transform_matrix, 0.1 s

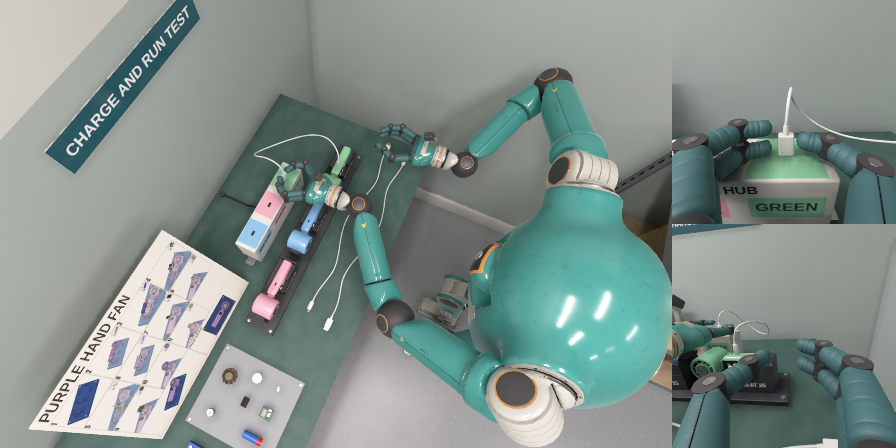R 499 -283 131, 100 7 1, 7 -100 0, 27, tips 0 -23 145, 12 22 146, -12 21 146. L 715 -73 120, 100 -2 -4, -2 -100 -7, 23, tips 0 21 130, 12 -19 130, -12 -19 131. Base. Camera 394 303 1012, 13 -32 -94, -92 -40 1
right matrix: -0.005 0.069 0.998 0.499 -0.001 -0.998 0.069 -0.283 1.000 -0.001 0.005 0.131; gripper: 0.027; thumb: 0.000 -0.023 0.145; index: 0.012 0.022 0.146; middle: -0.012 0.021 0.146
left matrix: 0.043 -0.024 0.999 0.715 -0.066 -0.998 -0.021 -0.073 0.997 -0.065 -0.045 0.120; gripper: 0.023; thumb: 0.000 0.021 0.130; index: 0.012 -0.019 0.130; middle: -0.012 -0.019 0.131
base: 0.000 0.000 0.000

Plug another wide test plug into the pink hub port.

right matrix: -0.005 0.069 0.998 0.499 -0.001 -0.998 0.069 -0.284 1.000 -0.001 0.005 0.131; middle: -0.012 0.021 0.147
left matrix: 0.046 -0.024 0.999 0.712 -0.008 -1.000 -0.024 -0.073 0.999 -0.007 -0.047 0.130; gripper: 0.025; index: 0.012 -0.020 0.130; middle: -0.012 -0.021 0.131
